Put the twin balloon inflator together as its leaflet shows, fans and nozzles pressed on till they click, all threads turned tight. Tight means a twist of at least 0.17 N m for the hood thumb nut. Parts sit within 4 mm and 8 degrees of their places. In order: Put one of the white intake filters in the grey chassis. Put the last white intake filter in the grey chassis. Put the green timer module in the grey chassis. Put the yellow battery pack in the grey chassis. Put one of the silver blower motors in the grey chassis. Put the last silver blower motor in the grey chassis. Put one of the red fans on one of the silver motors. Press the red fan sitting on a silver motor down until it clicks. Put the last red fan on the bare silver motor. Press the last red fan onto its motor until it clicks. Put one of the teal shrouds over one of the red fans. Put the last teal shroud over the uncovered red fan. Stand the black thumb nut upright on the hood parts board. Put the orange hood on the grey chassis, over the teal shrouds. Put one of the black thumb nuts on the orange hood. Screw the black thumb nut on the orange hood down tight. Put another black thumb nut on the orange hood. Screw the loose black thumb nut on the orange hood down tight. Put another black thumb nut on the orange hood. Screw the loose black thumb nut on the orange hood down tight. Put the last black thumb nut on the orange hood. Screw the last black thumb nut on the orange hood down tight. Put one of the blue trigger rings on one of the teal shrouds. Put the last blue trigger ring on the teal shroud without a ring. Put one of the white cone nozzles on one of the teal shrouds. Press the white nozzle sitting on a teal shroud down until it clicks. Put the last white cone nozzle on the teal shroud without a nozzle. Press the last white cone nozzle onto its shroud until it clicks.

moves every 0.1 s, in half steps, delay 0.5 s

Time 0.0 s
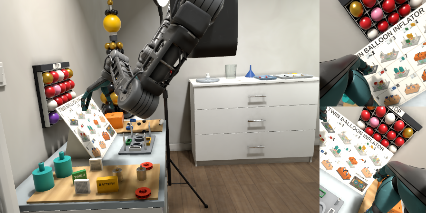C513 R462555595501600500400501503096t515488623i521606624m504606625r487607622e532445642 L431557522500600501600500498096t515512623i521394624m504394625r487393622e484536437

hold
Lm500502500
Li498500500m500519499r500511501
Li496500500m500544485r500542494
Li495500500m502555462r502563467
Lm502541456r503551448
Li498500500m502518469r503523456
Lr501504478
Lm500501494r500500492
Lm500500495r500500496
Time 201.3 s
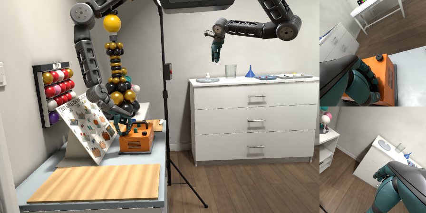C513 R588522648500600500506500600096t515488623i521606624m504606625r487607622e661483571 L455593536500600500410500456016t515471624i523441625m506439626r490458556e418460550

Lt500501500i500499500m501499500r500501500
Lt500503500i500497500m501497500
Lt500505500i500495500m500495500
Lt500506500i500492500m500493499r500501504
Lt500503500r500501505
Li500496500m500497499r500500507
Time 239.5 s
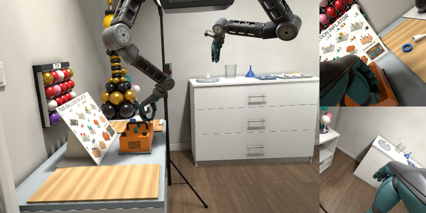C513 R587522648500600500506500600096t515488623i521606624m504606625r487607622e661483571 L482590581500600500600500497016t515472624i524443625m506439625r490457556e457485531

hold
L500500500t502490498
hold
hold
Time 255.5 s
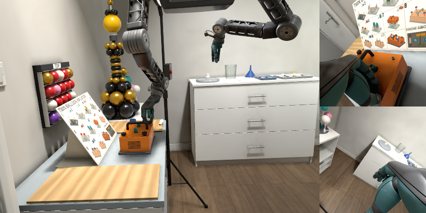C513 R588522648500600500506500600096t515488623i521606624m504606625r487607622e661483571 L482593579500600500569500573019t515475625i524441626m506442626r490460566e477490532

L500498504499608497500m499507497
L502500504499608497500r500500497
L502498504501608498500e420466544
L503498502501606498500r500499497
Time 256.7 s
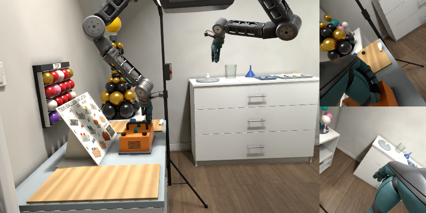C513 R587522648500600500506500600096t515488623i521606624m504606625r487607622e661482571 L483593581500600500497500400016t515472624i524440625m506441625r490459557e429473548

hold
L501498498500500500500
hold
hold
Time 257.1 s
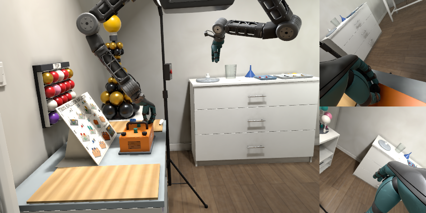C513 R587522648500600500506500600096t515488623i521606624m504606625r487607622e661483571 L483593581500600500428500431016t515472624i524440625m506441625r490458556e420467561

Lt500486496r500499500
Lt500493499i499504499m500503499
Lt500501500i500499500m500499500r500501500
Lt500502500i500497500m500498500r500501500
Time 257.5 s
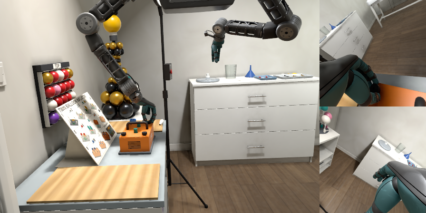C513 R588522648500600500506500600096t515488623i521606624m504606625r487607622e661483571 L483593581500600500422500437016t515472624i524440625m506441625r490458556e419467564

L498500499t500504500i500496500m500496500
Lt501506500i500492500m500490500r500501503
Lt501503500m500490500r500501505
Lt500499500m500494500r500500507
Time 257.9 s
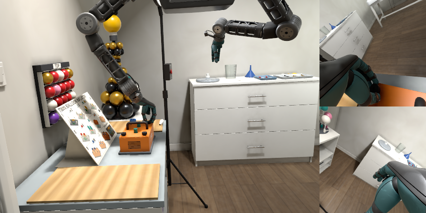C513 R587522648500600500506500600096t515488623i521606624m504606625r487607622e661483571 L483593581500600500422500437017t515473625i524440625m506441625r490457556e419467564

Lm500499500r500501506
L502500501500472500500r500501505
L501500503500430500500
L501500498500402500500
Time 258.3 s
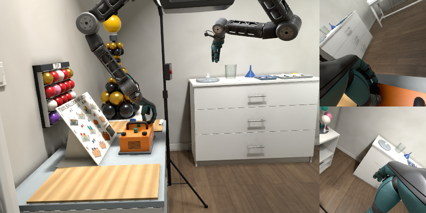C513 R588522648500600500506500600096t515488623i521606624m504606625r487607622e661483571 L483593581500600500422500437029t515478625i524433625m506433626r490459557e419466564

L498500499502392501500e538528444
L497500501502390501500
L497502501501390503500
L498502499499390502500
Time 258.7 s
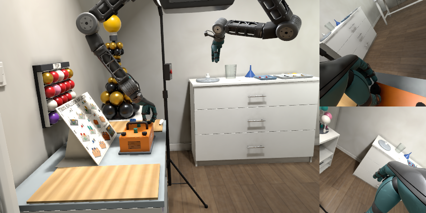C513 R587522648500600500506500600096t515488623i521606624m504606625r487607622e661483571 L483593581500600500432500427030t515476625i524430626m506430626r490460565e419467563

L500500500501390503500
L497498501501390503500e572536454
L498500499501392503500
L499500502501392503500
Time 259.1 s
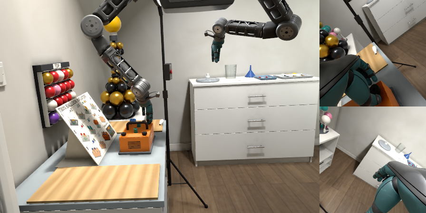C513 R588522648500600500506500600096t515488623i521606624m504606625r487607622e661482571 L483593581501600500504500400030t515476625i524430626m506430626r490460565e427472551

L499500497501390503500e583532470
L499500497499390502500
L500500500499392502500t500498500i500502500m500502500
L500500500501392503500t500494500i500506500m500505500e580522494
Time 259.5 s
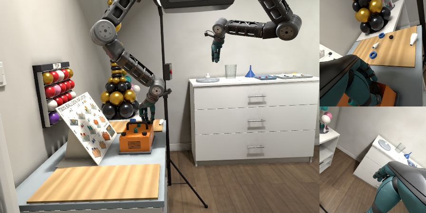C513 R588522648500600500506500600096t515488623i521606624m504606625r487607622e661482571 L482593581501600500574499433030t515476625i524430626m506430626r490460565e440479539

L501500498501394503500m500505500
L498498499499394502500t500494500i500506500m500505500
L499500497500394500500t501500500i500506500m500506500e569514506
L498500499500448500500t501500499i500506500m500505500
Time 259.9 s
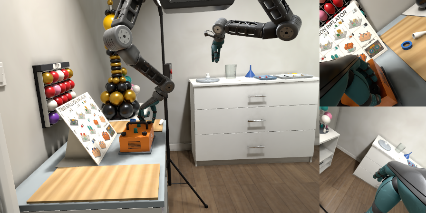C513 R587522648500600500506500600096t515488623i521606624m504606625r487607622e661483571 L482593580501600499600500507030t515476625i524430626m506430626r490460565e458486533

L496500502499534502500t502500499m500506500
L496500502500592500500t501492499i499502499m500502499
L498500503501610498500t501486497i499503498m500503498r500499499e421484497
L500500504501610498500t501481495i498506497m500504497r500500497
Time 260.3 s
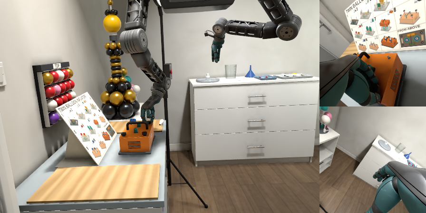C513 R588522648500600500506500600096t515488623i521606624m504606625r487607622e661483571 L482593580501600500564500577020t513472625i524437626m506436626r490460565e475490532

L498500503500608500500i498508497m500506497
L498498503500608500500t501483495r500500497e415476515
L498498503501610498500r500500497
L498498503501610498500t500484495
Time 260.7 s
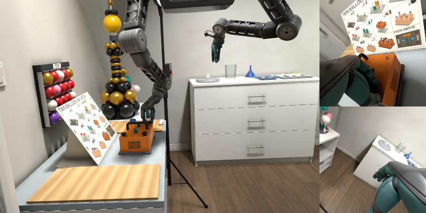C513 R588522648500600500506500600096t515488623i521606624m504606625r487607622e661483571 L482593580500600499582500557018t515473625i524440626m506440626r490460565e474490532

L500498504501608498500r500500497
L500498504501608498500e419466546
L501498503499608497500r500499497
L501498503499608497500
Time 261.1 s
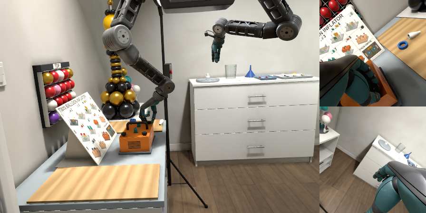C513 R588522648500600500506500600096t515488623i521606624m504606625r487607622e661483571 L482593580500600499598500480016t515471625i523439625m506440625r490460562e456486533

L501498503501610498500
L502498501501610498500t499484496r500499499
L503498502499608497500
L503498502498608499500e458470570
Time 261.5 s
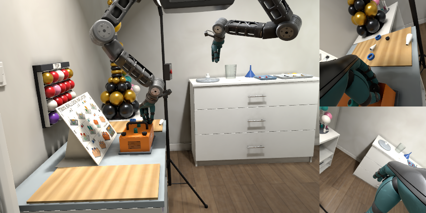C513 R588522648500600500506500600096t515488623i521606624m504606625r487607622e661483571 L483593581500600500554500416016t514471624i523439625m506440625r490460559e439479540

L503498502498608499500i499508498r499499499
L502498501498582499500
L500498500498538499500
hold
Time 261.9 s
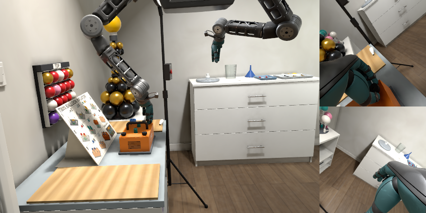C513 R588522648500600500506500600096t515488623i521606624m504606625r487607622e661483571 L483593581500600500477500403016t514471624i523439625m506440625r490458557e426472551

Lt500489497i499506498m500505498
hold
hold
hold
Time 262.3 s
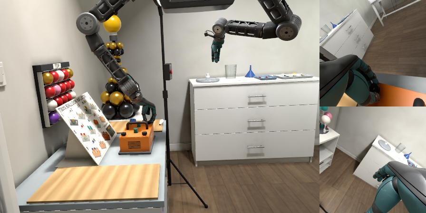C513 R587522648500600500506500600096t515488623i521606624m504606625r487607622e661483571 L483593581499600500422499438016t513471625i524439626m506439625r489457556e419467564

L502498501
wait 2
Lt501492498i499504499m500504499
Lt500498500i500501500m500501500
Lt500501500i500499500m500499500
L500498500t500503500i500496500m500496500
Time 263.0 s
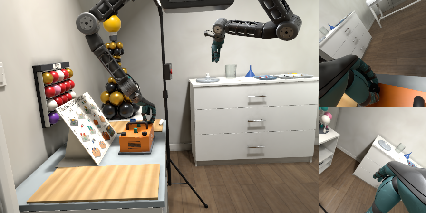C513 R587522648500600500506500600096t515488623i521606624m504606625r487607622e661483571 L483593581500600500422499438017t513471625i524439626m506439625r489457556e419466565

Lt500504500i500493500m500494500r500500501
Lt502505499i500492500m500492500r500502505
Lt502502500m500495500r501503506
Lt502500500r501502507
L500500500500490500500t501498500r500500505
L501500503501452498500r500500504
L502500501500414500500
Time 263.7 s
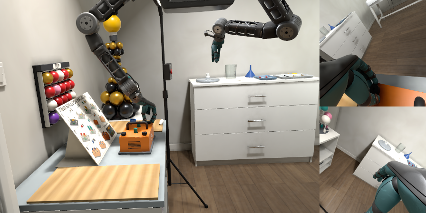C513 R588522648500600500506500600096t515488623i521606624m504606625r487607622e661483571 L483593581500600500422500438024t513475625i524436626m506436626r489457556e419466565

L499502497499396502500i500501500
L497502501501390503500
L497500501502390501500
L498500499502390501500e555536443
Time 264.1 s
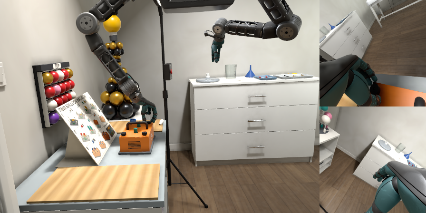C513 R587522648500600500506500600096t515488623i521606624m504606625r487607622e661483571 L483593581500600500423500436031t515477625i524430626m506431626r490460564e419466564

L497500501501390503500
L497500501501390503500
L498500499501390503500
L498500499499392502500e579534462
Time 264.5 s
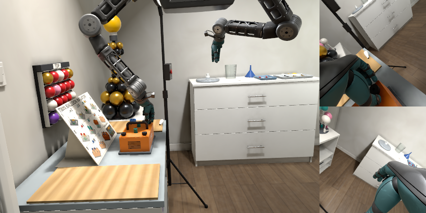C513 R587522648500600500506500600096t515488623i521606624m504606625r487607622e661483571 L483593581500600499482499402030t515476625i524431626m506431626r490460566e425471553

L498500499499392502500
L498500499501390503500
L499500497501390503500e585528483
L501500498499392502500t500494500i500506500m500506500
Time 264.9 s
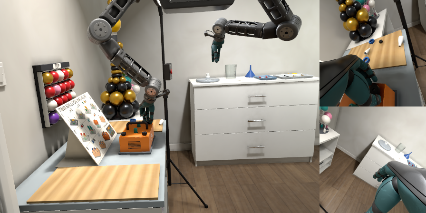C513 R588522648500600500506500600096t515488623i521606624m504606625r487607622e661483571 L483593581501600500558499419030t515476625i524431626m506431626r490460566e438478541

L499500502499394502500
L501500498499394502500t500494500i500507500m500506500e575520501
L499500497499392502500t501500500i500507500m500506500
L497498498499412502500i500507500m500506500
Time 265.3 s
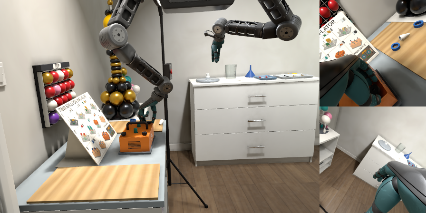C513 R587522648500600500506500600096t515488623i521606624m504606625r487607622e661483571 L482593581501600500599499486030t515476625i524431626m506431626r490460566e455485533

L498500499500490500500t501496499i499502499m500502499e503500502
L501500503500568500500t501489498i499502499m500503498e449492498
L500500504500606500500t500484496i499504498m500505497r500500497
L499500502500610500500t500482495i499507498m500507497
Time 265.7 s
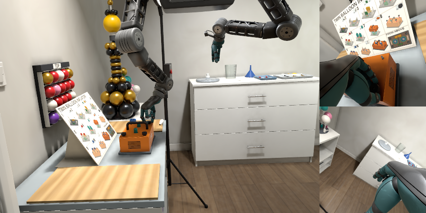C513 R588522648500600500506500600096t515488623i521606624m504606625r487607622e661483571 L482593580500600500579500561020t514472625i524437626m506436626r490460566e472490532

L500500500501610498500t499484495r500500497e420478503
L499500502501608498500r500500497
L499500502501608498500m499508496
L500500500500608500500r500500497e416470524
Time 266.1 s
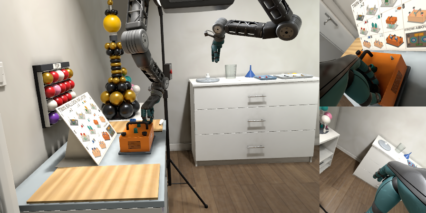C513 R587522648500600500506500600096t515488623i521606624m504606625r487607622e661483571 L482593580500600500570500571018t515472625i524440626m506439626r490460566e474490532

L499498502498610499500
L499500502498608499500r500499497
L499500502501608498500
L499498502501608498500e425464554
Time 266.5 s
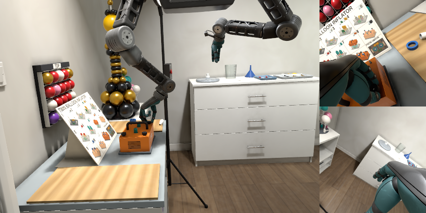C513 R588522648500600500506500600096t515488623i521606624m504606625r487607622e661483571 L482593581500600500600500498016t515471625i524441626m507438626r490460562e458486533

L499498502499610497500t499485495m500507497r500499499
L499500502499610497500
L499498502499608497500
L499498502498608499500t498485496r500499499
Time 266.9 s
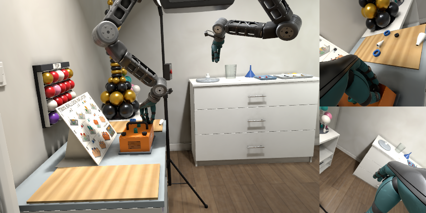C513 R588522648500600500506500600096t515488623i521606624m504606625r487607622e661483571 L483593581500600499568500427016t515471625i524441626m506439625r490460559e441480539

L501498503498608499500
L501498503499598497500
L499498502501560498500
L498498503500522500500
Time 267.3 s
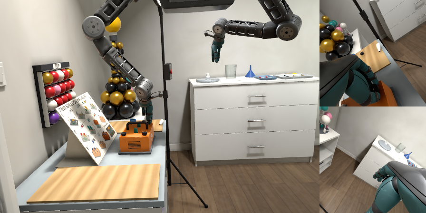C513 R588522648500600500506500600096t515488623i521606624m504606625r487607622e661483571 L483593581500600500495500400016t515471624i524441626m506439625r490458557e427473551

hold
hold
Lt499489497i499504498m500506498
Lt500497499i500501499m500502499
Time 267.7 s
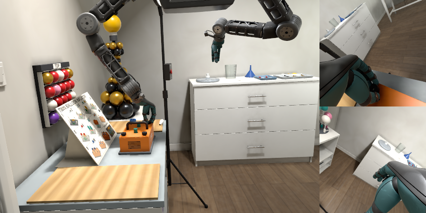C513 R588522648500600500506500600096t515488623i521606624m504606625r487607622e661483571 L484593580500600500427500432016t514471625i524441626m506438625r490457556e420467562

L501500503t500501500i500499500m500499500
Lt500503500i500497500m500497500
Lt500505500i500493500m500494500
Lt500506500i500490500m500493500r500502505
Li500493500m500496500r500503506
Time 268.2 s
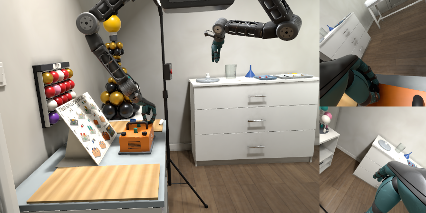C513 R588522648500600500506500600096t515488623i521606624m504606625r487607622e661483571 L483593580500600500420500440016t514471625i524441625m506438626r490457556e419466564

Lt501500500r500502507
L500500500500490500500r500500505
L502500501500450500500r500500504e508508479
L500500500500412500500
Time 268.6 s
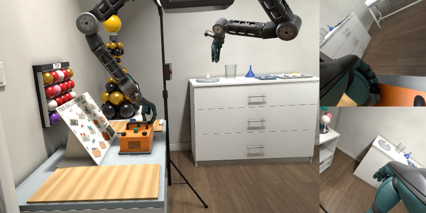C513 R587522648500600500506500600096t515488623i521606624m504606625r487607622e661483571 L484593581500600500421500439025t514475625i524436625m506433626r490457556e419466564

L499500497500394500500t500499500
L498500499502390501500
L499500502501388503500
L500500500501388503500
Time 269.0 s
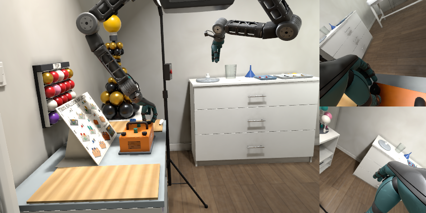C513 R587522648500600500506500600096t515488623i521606624m504606625r487607622e661483571 L483593581500600500425500434031t515477625i524430625m506431626r490460564e419467564

L498500499501390503500e565536447
L498500499501390503500
L499500502501390503500
L500500500500388500500e581536459
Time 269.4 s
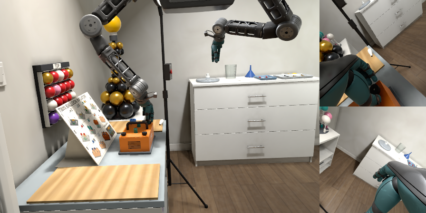C513 R587522648500600500506500600096t515488623i521606624m504606625r487607622e661483571 L483593581501600500492500400030t515476625i524430625m506431626r490460566e425471553

L498500499502388501500
L498500499501390503500
L499500497499390502500e583528484
L500500500499390502500
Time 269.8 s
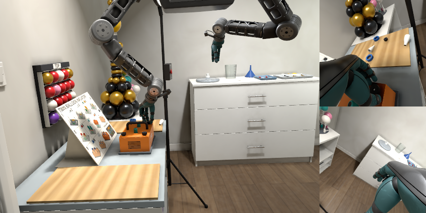C513 R587522648500600500506500600096t515488623i521606624m504606625r487607622e661482571 L482593581500600500567500426030t515476625i524430625m506431626r490460566e438478541

L499498502499390502500
L502500497499392502500t500494500i500505500m500506500e575520501
L500500496499392502500
L500500500501402503500t500494500i500505500m500506500
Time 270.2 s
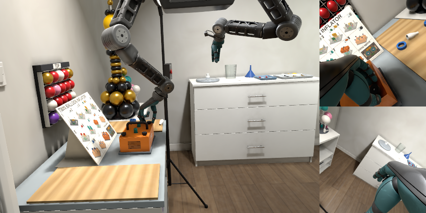C513 R588522648500600500506500600096t515488623i521606624m504606625r487607622e661483571 L482593580500600500600500498030t515476625i524430625m506431626r490460566e456485533

L500500500499442502500t501500500i500505500m500506500
L498500499500480500500i500505500m500506500
Li500506500m500506500
Li500506500m500500499
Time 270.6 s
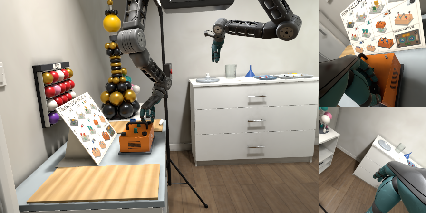C513 R588522648500600500506500600096t515488623i521606624m504606625r487607622e661483571 L482593580500600500570500571025t515473625i524433626m506433626r490460566e472490532

hold
Lt501490498i499502499m500504498
Lt502486497i498504498m500507498r500500497
Lt502490498i499503498m500505499
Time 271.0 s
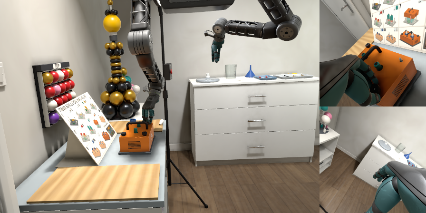C513 R587522648500600500506500600096t515488623i521606624m504606625r487607622e661483571 L482593579500600500539500592019t514474625i524439626m506440626r490460566e482492533

Lt502490497i499505498m500505498r500500497
Lt502488497i499506498m500506498r500500497
L496500502
Lt502487497m499507497r500500497
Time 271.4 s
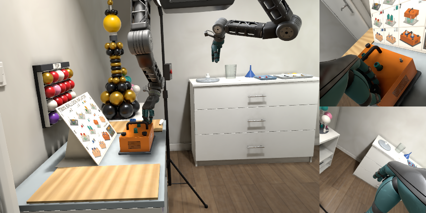C513 R588522648500600500506500600096t515488623i521606624m504606625r487607622e661483571 L482593579500600500540500592017t514473625i524440626m506441625r490460566e482491533

L496500502i499506498r500499497
Lt503485497i498507498m499508497
Lt504484496r500499498
Li498508498m500508497r500499498
L497500501500518500500t505476492i498512495m500512494e481498500
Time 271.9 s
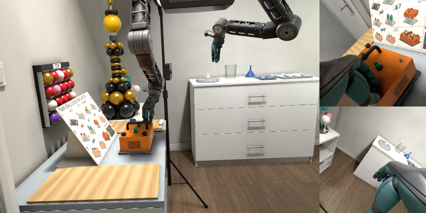C513 R588522648500600500506500600096t515488623i521606624m504606625r487607622e661483571 L482593579500600500540500592017t514473625i524440626m507441626r490460561e482491533

L497500501500548500500t505472490i498514494m499514493r500499499
L496500502500568500500r500499499
L498500503502574501500t503472490
L498500503500574500500m500512494e446488499
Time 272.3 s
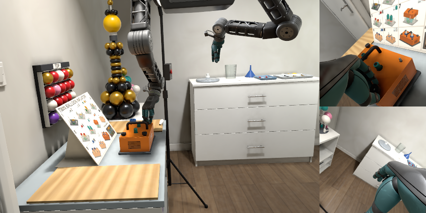C513 R588522648500600500506500600096t515488623i521606624m504606625r487607622e661483571 L482593580500600500540500592016t513472625i523440626m506441626r490459558e482491533

L498500503500574500500
L498500503501574498500
L499500502501572498500
L499500502500572500500e442486508
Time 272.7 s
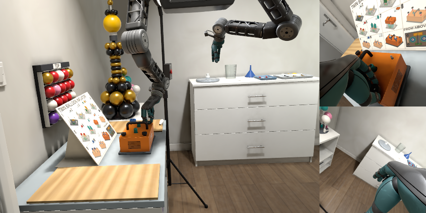C513 R588522648500600500506500600096t515488623i521606624m504606625r487607622e661483571 L482593580500600499570500572015t515472625i524441625m505443625r490458556e476491532

L501500503500572500500
L501500503501574498500
L501500503501574498500
L501500503498572499500
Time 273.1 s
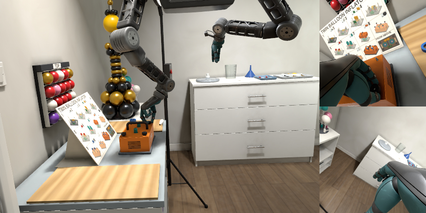C513 R588522648500600500506500600096t515488623i521606624m504606625r487607622e661483571 L482593580500600500597500525015t515472625i524441625m505443625r490457556e465488532

L502500504498572499500t500476492i498513496m500510496r500499500e445480527
L503500502501572498500t498480493i498511496m500508496
L502500501501572498500t498479493i498512496
L502500501500572500500t497476492i497513495m500510495
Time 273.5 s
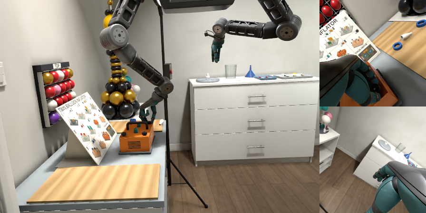C513 R587522648500600500506500600096t515488623i521606624m504606625r487607622e661483571 L482593580500600500596500471015t515472625i524440625m505443625r490457556e453485534

L503500502498572499500t497474491i497515495m500511495
L503500502499572497500t496473490i497515494e452476543
L503500502499574497500t494473490
L504500500501562498500
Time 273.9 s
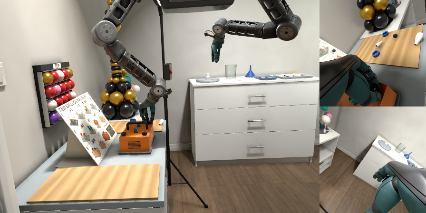C513 R587522648500600500506500600096t515488623i521606624m504606625r487607622e661483571 L482593580500600500568500426014t517471625i524440626m505443625r490456556e442480539

L504500500500542500500t491474490i497516494
L504500500498528499500
L504500500498524499500t489474489
L506500499499524497500t488474489
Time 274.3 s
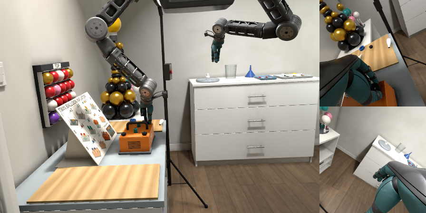C513 R587522648500600500506500600096t515488623i521606624m504606625r487607622e661483571 L482593581500600500521500402013t520470624i524440626m505445624r490456556e432475546

L502500501500494500500
Lt486475490
hold
hold
